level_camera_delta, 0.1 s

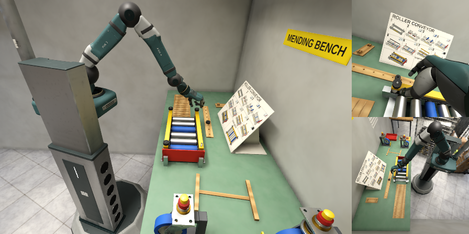R 139 501 966, 13 92 36, 96 -2 -29, 26, tips 15 18 125, 15 75 125, 6 44 75. Base. Camera 654, 1 52 86, 100 -2 0

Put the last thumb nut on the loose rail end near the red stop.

R500500500500500500501t500500500i500500500m500500500 B485500523
